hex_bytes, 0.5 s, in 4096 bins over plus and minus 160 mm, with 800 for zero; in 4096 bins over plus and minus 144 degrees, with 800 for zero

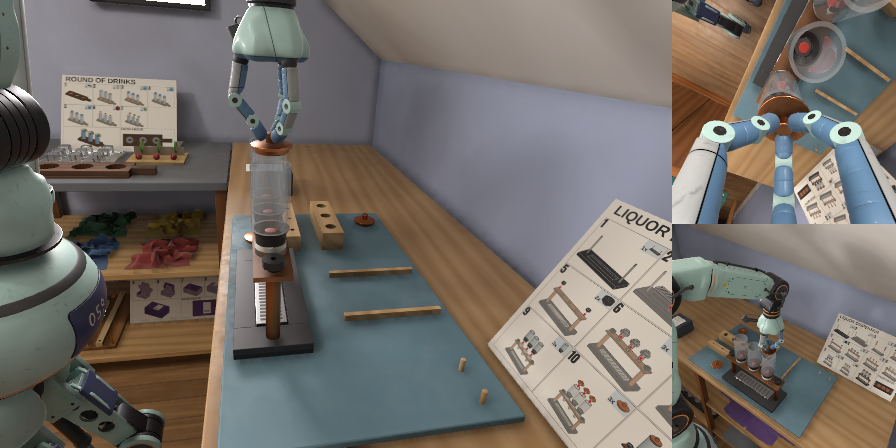R -80 115 552, 0 100 1, 98 0 20, 10, tips 0 -13 146, 11 6 146, -11 6 145. Base. Camera 449, 3 41 91, 100 -7 0

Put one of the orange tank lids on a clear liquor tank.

7DA7E888A800800800FFF800800800800800800800800800800800800
